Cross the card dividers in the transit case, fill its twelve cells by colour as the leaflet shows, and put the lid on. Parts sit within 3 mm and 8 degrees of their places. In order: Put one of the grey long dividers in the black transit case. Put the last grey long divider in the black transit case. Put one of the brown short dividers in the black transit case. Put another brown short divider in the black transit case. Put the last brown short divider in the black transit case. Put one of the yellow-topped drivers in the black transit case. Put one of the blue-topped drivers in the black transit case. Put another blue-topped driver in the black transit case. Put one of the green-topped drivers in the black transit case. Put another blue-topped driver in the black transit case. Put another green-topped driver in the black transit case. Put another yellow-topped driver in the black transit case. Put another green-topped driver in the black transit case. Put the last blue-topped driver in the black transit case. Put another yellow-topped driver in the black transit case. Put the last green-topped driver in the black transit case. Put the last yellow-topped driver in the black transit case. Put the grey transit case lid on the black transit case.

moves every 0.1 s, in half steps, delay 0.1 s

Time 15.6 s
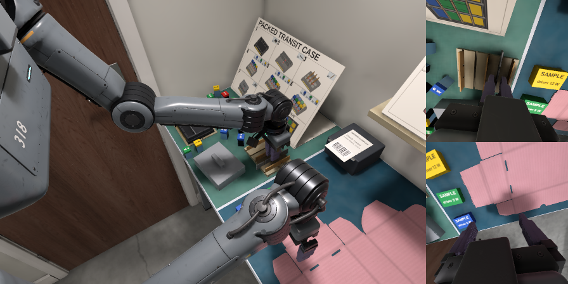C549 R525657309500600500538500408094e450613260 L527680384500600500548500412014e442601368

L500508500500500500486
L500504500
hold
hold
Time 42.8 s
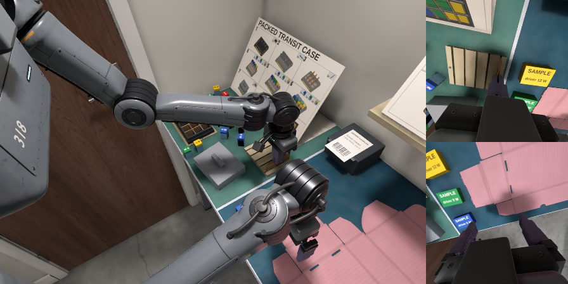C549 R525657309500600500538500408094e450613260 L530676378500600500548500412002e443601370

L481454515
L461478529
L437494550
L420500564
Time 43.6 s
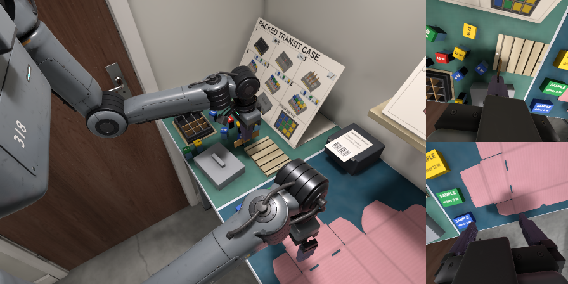C549 R525657309500600500538500408094e450613260 L503668400500600500548500412002e416611374

L410500571
L410502571
L411502572
L413500571
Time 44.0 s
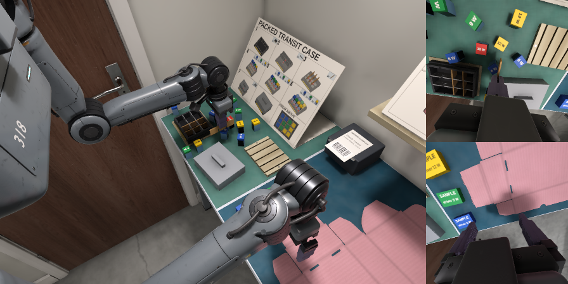C549 R525657309500600500538500408094e450613260 L485668414500600500548500412002e406613372

L410500571
L411500570
L414502567
L421506563
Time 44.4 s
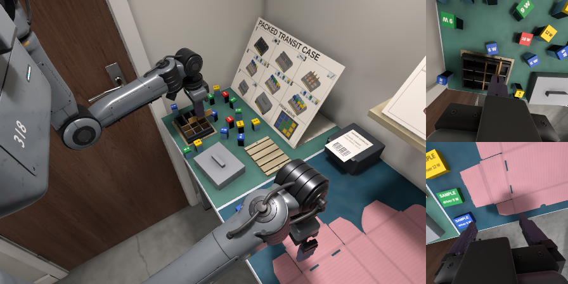C549 R525657309500600500538500408094e450613260 L465668430500600500548500412002e399613368

L443516547
L467526526
L486526511
L496518504
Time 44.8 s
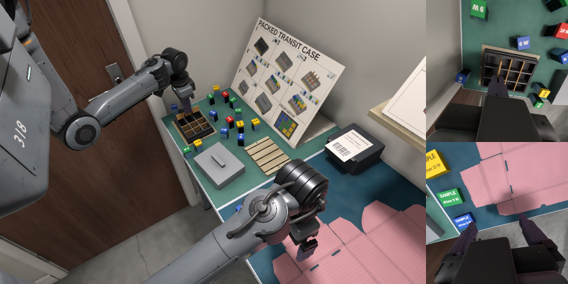C549 R525657309500600500538500408094e450613260 L454672438500600500548500412002e399613367

L500508500
hold
L501500499
hold
hold
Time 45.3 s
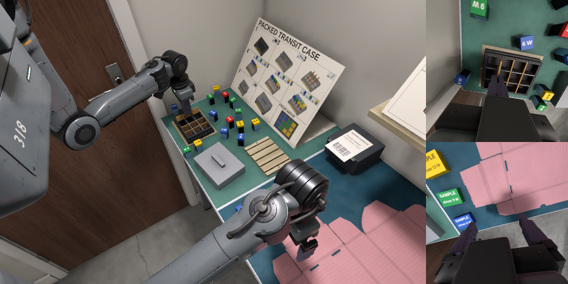C549 R525657309500600500538500408094e450613260 L454674438500600500548500412002e398613368

L500502500
L500504500500500497500
L501506501
L500510500
L500510500
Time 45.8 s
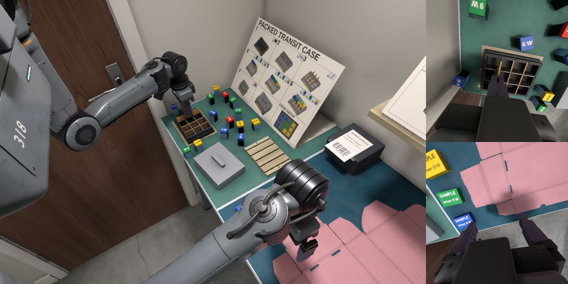C549 R525657309500600500538500408094e450613260 L454675438501600500548499412002e399613367

L500510500
L500512500
L500512500
L500510500
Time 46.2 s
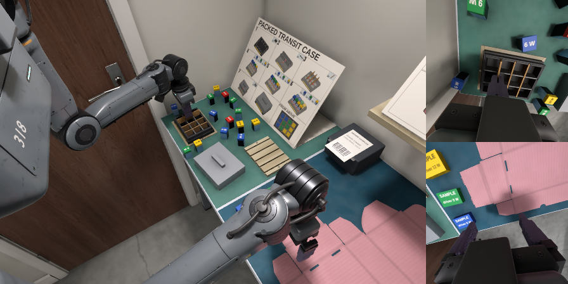C549 R525657309500600500538500408094e450613260 L454677439501600500548499412002e398613367

L500510500
L500510500
L500510500
L500510500
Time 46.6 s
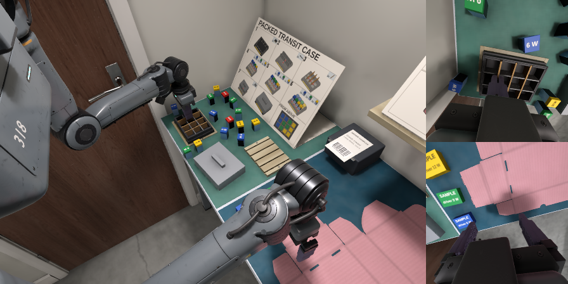C549 R525657309500600500538500408094e450613260 L454680439501600500548499412002e398613368

L500510500
L500506500
L500502500
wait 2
L500502500500500500512
hold
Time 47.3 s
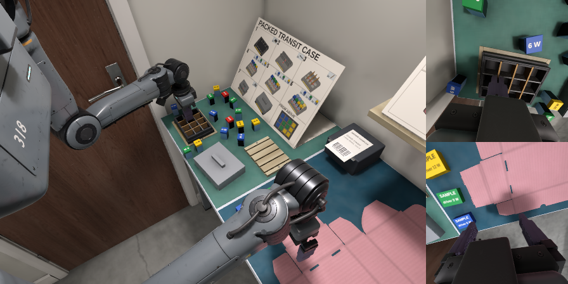C549 R525657309500600500538500408094e450613260 L454681439501600500548499412002e399613368

hold
hold
hold
hold
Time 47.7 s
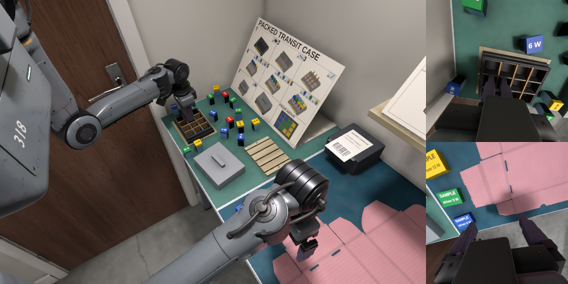C549 R525657309500600500538500408094e450613260 L454681439501600500548499412014e399613368

L500490500500500500520
L501476501
L508466511501490499500
L521460527503476497500
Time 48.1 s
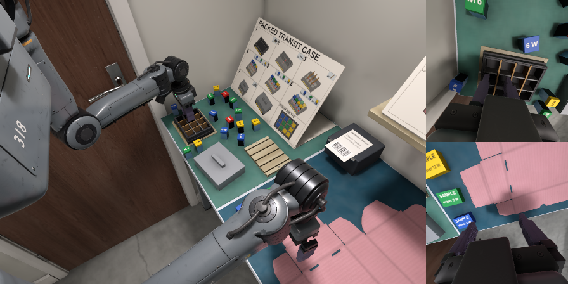C549 R525657309500600500538500408094e450613260 L454678439501600500549500413034e399613368

L535466547503460497500
L546482564504444496500
L551496573506436494500
L551500576507434496500
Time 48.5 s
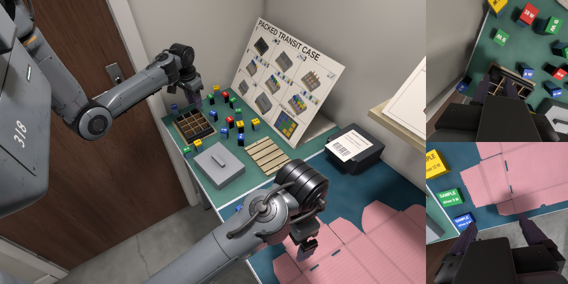C549 R525657309500600500538500408094e450613260 L463672450503600504576500435034e404612375

L551500576506434497500
L551498576506436497500
L550498574509438497500
L546500570510440499500
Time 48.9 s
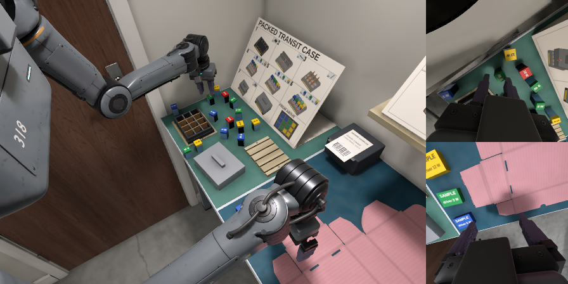C549 R525657309500600500538500408094e450613259 L474673467502600509598500480034e416609390

L538504556507452499500
L525508534503470500500
L511510514501486501500
L501506504
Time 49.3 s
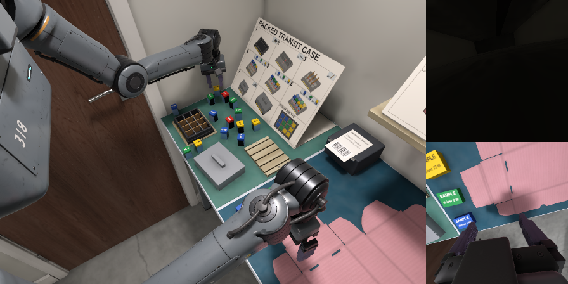C549 R526657309500600500538500408094e450613259 L481674478498599513599500512034e429601401

L500502500501500499500
hold
L500500500500500500500
L500504500
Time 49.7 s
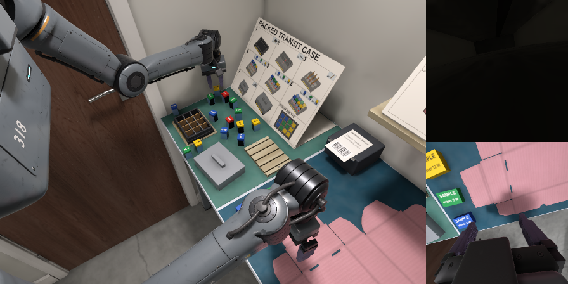C549 R525657309500600500538500408094e450613260 L481674478499599514599500512034e429601401

L500510500
L500516500
L500520500500498500500
L500518500
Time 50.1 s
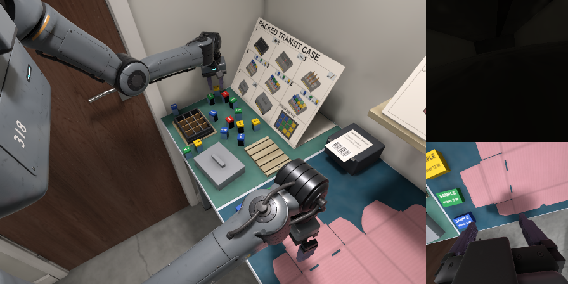C549 R525657309500600500538500408094e450613260 L481677478498599514599500512034e430600401

L500512500
L500506500500500500483
hold
hold
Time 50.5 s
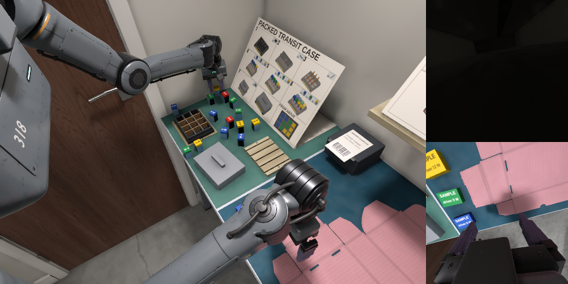C549 R525657309500600500538500408094e450613260 L481679478498599514599500513034e431600402

hold
hold
hold
hold
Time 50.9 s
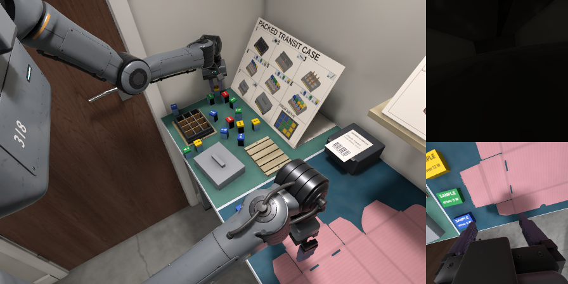C549 R525657309500600500538500408094e450613260 L481679478498599514599500513023e431600402

hold
L500492500
L500478500
L500458500500502500500
L499438499
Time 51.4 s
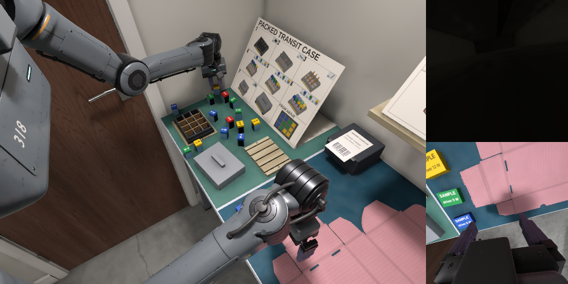C549 R525657309500600500538500408094e450613260 L481676478498599514599500513023e430600401

L496440482500512500500
L491462453500530500500
L484486426499548501500
L480498408499560501500
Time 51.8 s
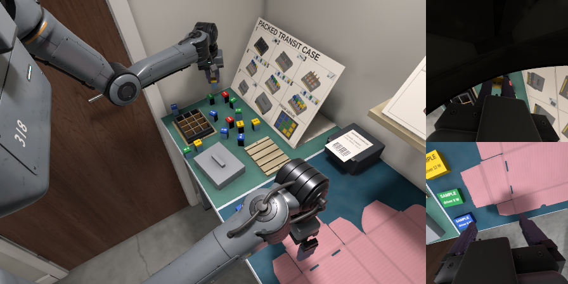C549 R525657309500600500538500408094e450613260 L480665471501599514600500497023e423605397

L480500399500564500500
L479502398500566500500
L479502398499568501500
L480502399499566501500
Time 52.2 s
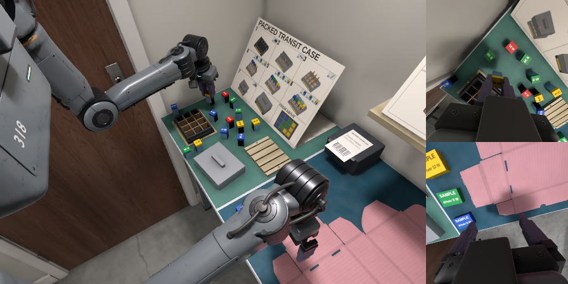C549 R525657309500600500538500408094e450613260 L475665449507599513586500450023e408611382

L481500404499562499500
L481500409499558499500
L487508432500544500500
L493520462500524500500
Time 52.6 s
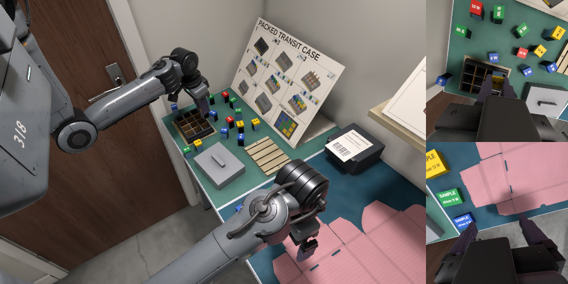C549 R525657309500600500538500408094e450613260 L471665428512599508555500416023e397613366

L497526486499510501500
L500524497
L500514500
L500506500
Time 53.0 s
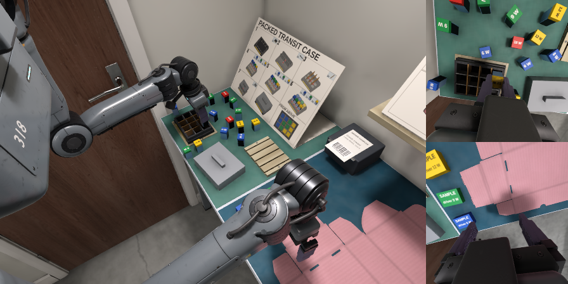C549 R525657309500600500538500408094e450613260 L470670425512599507548500412023e395612362

hold
hold
L500506500
L500514500
L500522500
